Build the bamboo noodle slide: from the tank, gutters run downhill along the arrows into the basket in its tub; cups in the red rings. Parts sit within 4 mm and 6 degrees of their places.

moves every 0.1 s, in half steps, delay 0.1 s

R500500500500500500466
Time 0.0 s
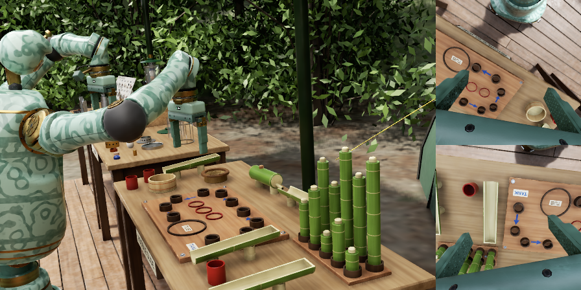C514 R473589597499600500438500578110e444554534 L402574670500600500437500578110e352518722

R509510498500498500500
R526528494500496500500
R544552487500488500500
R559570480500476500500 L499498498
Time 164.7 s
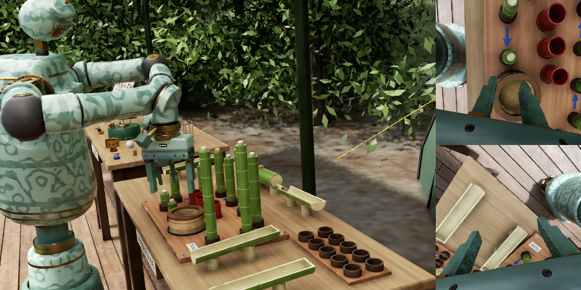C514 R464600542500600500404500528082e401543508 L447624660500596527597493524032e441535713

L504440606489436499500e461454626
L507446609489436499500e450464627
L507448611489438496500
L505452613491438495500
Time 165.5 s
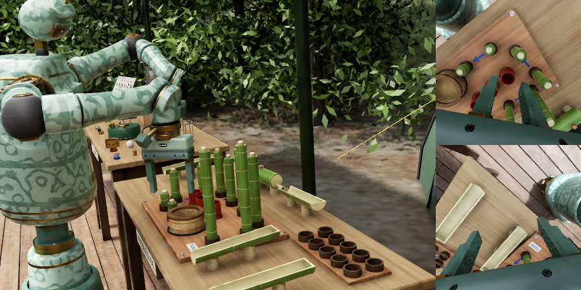C514 R464600542500600500404500528082e400543508 L451601710493600504533498594032e410524761

L506484620497438490500e407532570
L508494619498444491500e414540559
L505504610499456493500e434538539
L504504590501472494500e448528528
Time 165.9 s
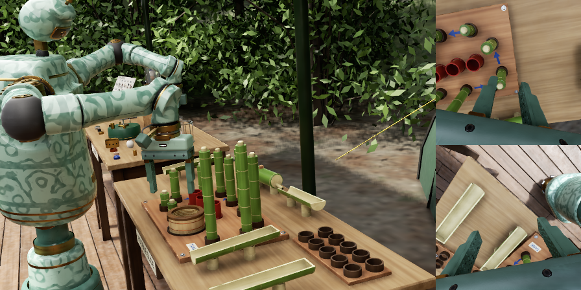C514 R464600542500600500404500528082e400543508 L452599732498600500497500600032e392531773

L500506565500486497500e467528517
L499504537
hold
hold
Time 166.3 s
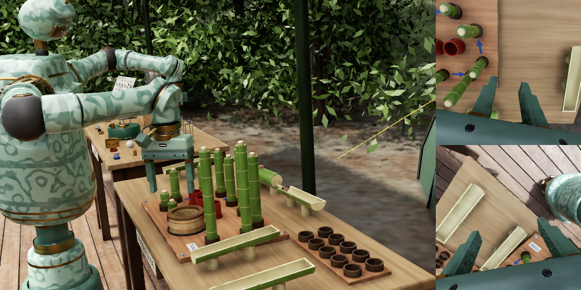C514 R464600542500600500404500528082e401543508 L452600744500600499487501599032e388534776

hold
hold
hold
hold
R499502498
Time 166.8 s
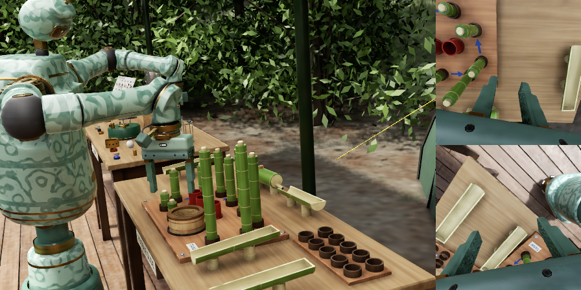C514 R464600542500600500404500528082e401543508 L452600744500600500487500599032e388534776

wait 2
R500498500
hold
B502501503
B506505512
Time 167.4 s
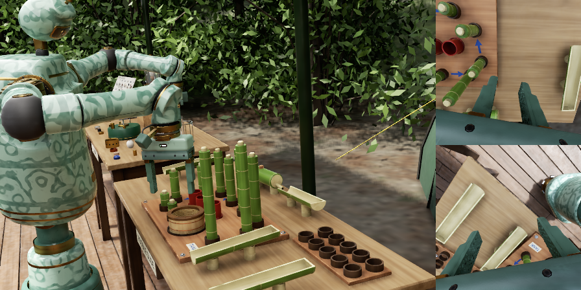C514 R464600542500600500404500528082e401543508 L452600744500600500487500599032e388534776

L500500503 B512511524
B517516535
B521520542
B524522546
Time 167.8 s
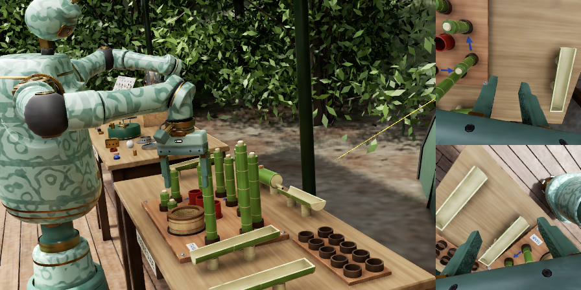C514 R477600557500600500402500520082e420543520 L449600757500600500479500598032e380534785

B524522546
B521519543
B518516536
B513512526
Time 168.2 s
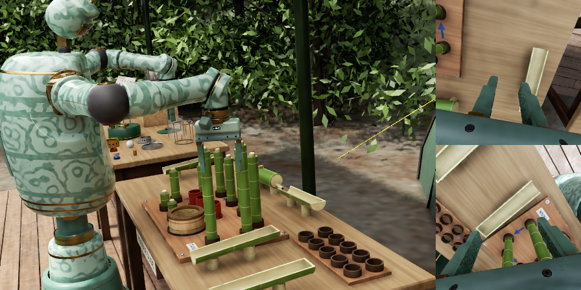C514 R496600584500600500400500507082e443543539 L441600779500600500466500594032e370535797

B507507514
hold
hold
hold
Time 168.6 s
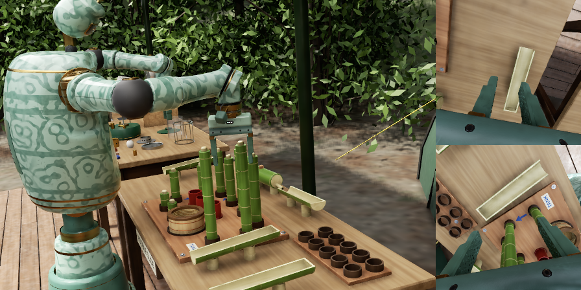C514 R500600592500600500400500503082e447543543 L438600785500600500463500593032e368534799

hold
hold
hold
hold
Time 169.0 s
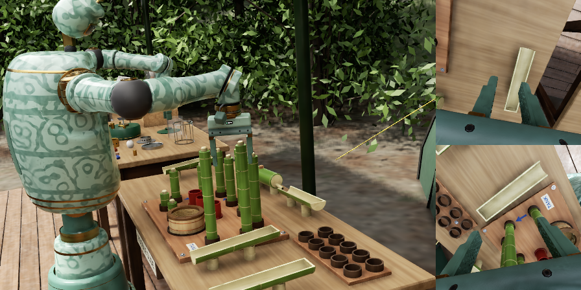C514 R500600592500600500400500503082e447543543 L438600784500600500463500593032e368534799

R509506477500504500500
R521514454500512500500
R533522431500530500500
R539526413500548500500
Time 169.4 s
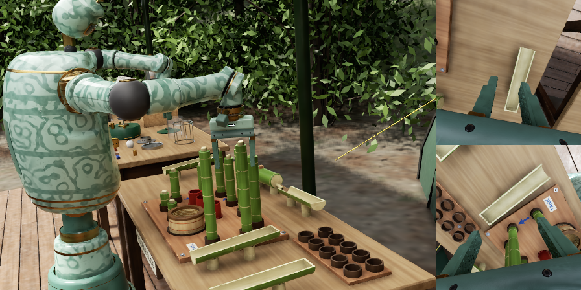C514 R504603583500600500401500515082e445544542 L438600784500600500463500593032e368534799

R538526401500558500500
R534526394500560500500
R529530388500564500500
R524536389499564498500
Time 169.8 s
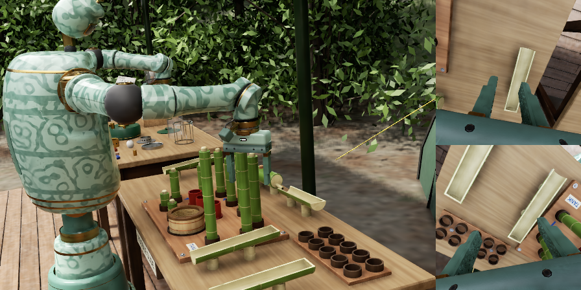C514 R512609560499600500417499556082e443546540 L438600784500600500463500593032e368534799

R526552400499562498500
R529570413499562498500
R527584433499560498500
R523588452499554498500e541522531
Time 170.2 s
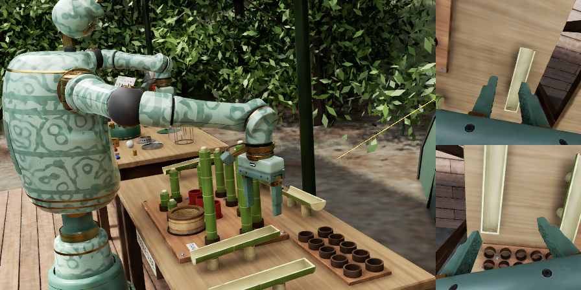C514 R517624541499600500451499587082e448549544 L438600784500600500463500593032e368534799

R514580473500538500500
R508560488499520498500
R503534497
R500510500500502497500
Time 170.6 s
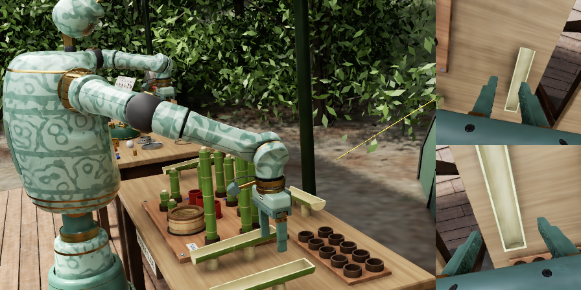C514 R519636537499600500468500595082e454554549 L438600784500600500463500593032e368534799

hold
R500498500500500500500
hold
hold
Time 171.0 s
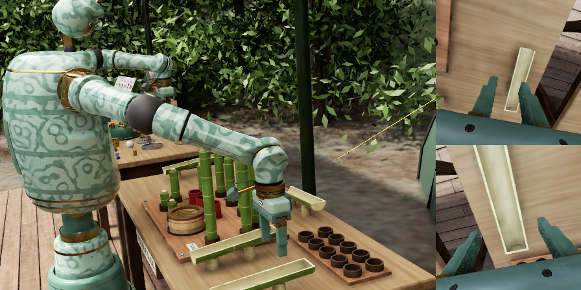C514 R519637537500600500468500595082e454554549 L438600784500600500463500593032e368534799

R479516494
R463534487
R460554484
R471568490
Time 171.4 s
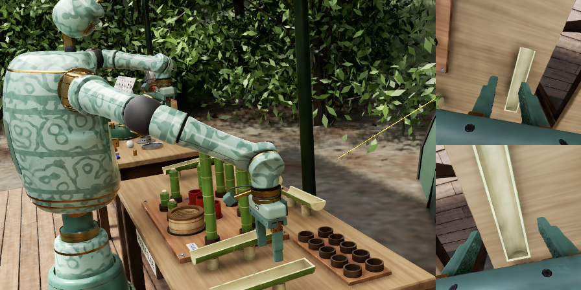C514 R514642535500600500468500595082e451555546 L438600784500600500463500593032e368534799

R485566497500498500500
R494558499
R499546498
R500532500500500500460
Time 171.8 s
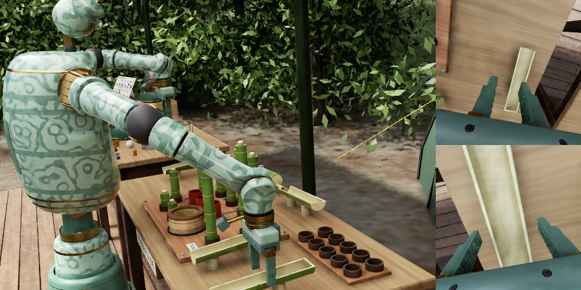C514 R511656534500600500467500594082e454562550 L438600784500600500463500593032e368534799

R498516501500500500460
R500504500500500500460
R500500500500500500490
R500496500500500500490
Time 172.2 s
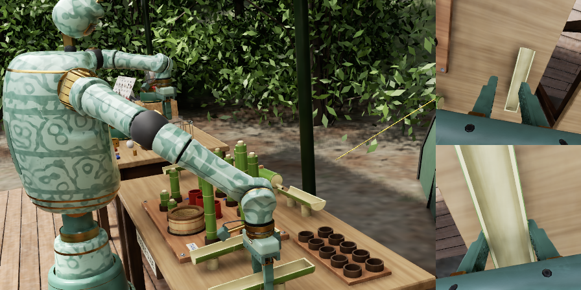C514 R511659534499600500467500594053e454564551 L438600784500600500463500593032e368534799

R500482500500500500490
R498464501
R496442508
R495426519
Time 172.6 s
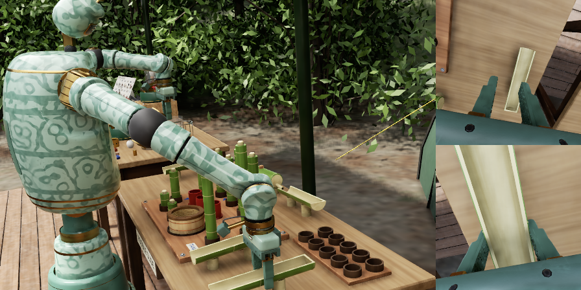C514 R511654534499600500467500594053e452559547 L438600784500600500463500593032e368534799

R491414533
R487402547500500500500
R485396557500498500500
R483392564501494502500
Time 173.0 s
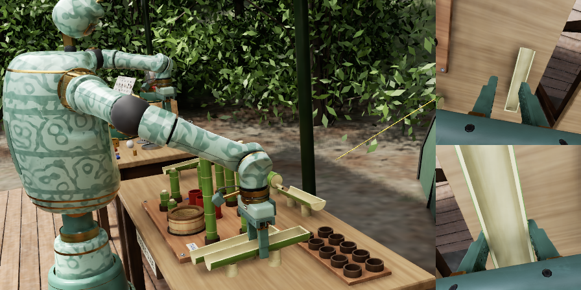C514 R509634543500600500467500595053e442549540 L438600784500600500463500593032e368534799

R481396568501488502500
R481398571501480502500
R480400576501472502500
R479406578501468502500
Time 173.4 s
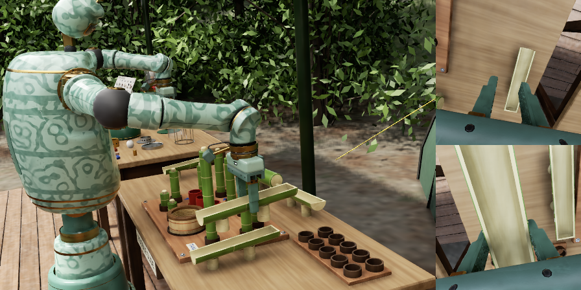C514 R506612557501600500457500590053e437546537 L438600784500600500463500593032e368534799

R477410584498466501500
R476418590500468503500
R476424596501468502500
R473430603501466502500e538480521 Le499500498
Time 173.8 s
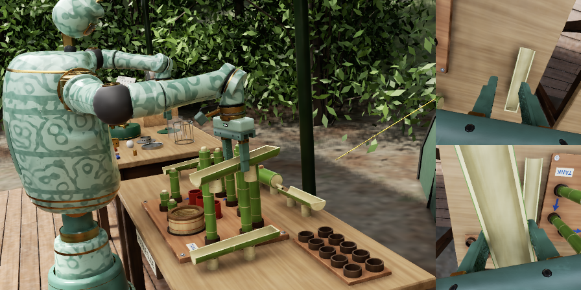C514 R501594576500600500437501578053e441544539 L438600784500600500463500593032e368534799

R472438607501466502500e544474528 Le499500498
R469446609501466502500e552474535
R468454612500466503500e556474542 Le499500498
R469460616500466503500
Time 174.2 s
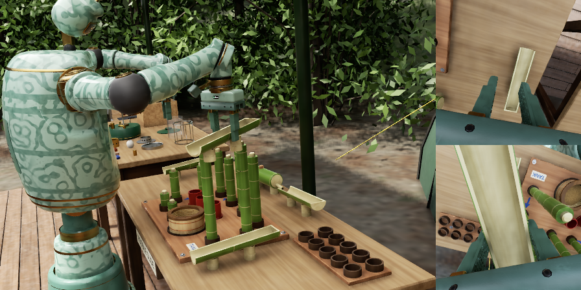C514 R495581599501600500419501559053e451538546 L438600784500600500463500593032e368534799

R468470618501468502500
R466480619501468502500
R469490622501466502500
R470500624503466500500
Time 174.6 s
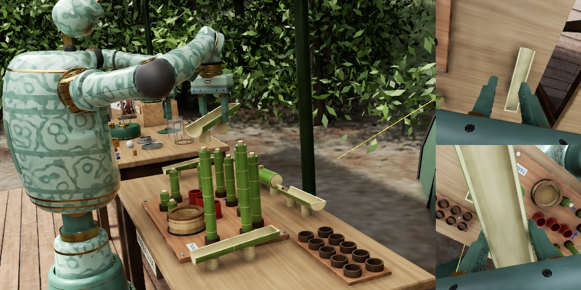C514 R489575624500600499407500538053e465532561 L438600784500600500463500593032e368534799

R473516621503466500500
R475530617501468502500
R478542614501468502500
R478554612503466500500
